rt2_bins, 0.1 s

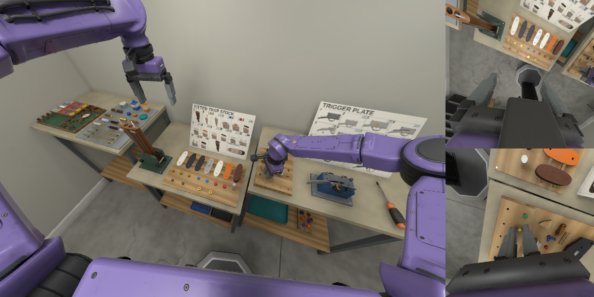R 509 -173 905, 0 -1 -100, 96 28 0, 17. L 545 263 1257, 0 0 -100, 0 -100 0, 94. Base. Camera 127 7 1530, 64 6 -77, 9 -100 0

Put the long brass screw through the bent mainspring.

0 128 128 127 128 128 128 209 128 128 128 128 128 128 0 128 128 128
